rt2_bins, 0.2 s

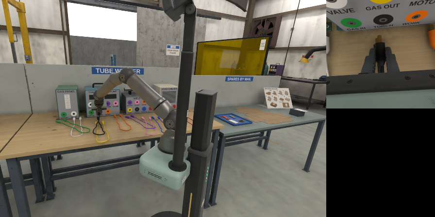R 767 -108 56, 46 -35 -82, -61 -79 0, 18. Base. Camera -348 832 530, 46 -84 -28, -87 -49 5

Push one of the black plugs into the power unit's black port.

0 134 115 127 128 128 129 255 128 128 128
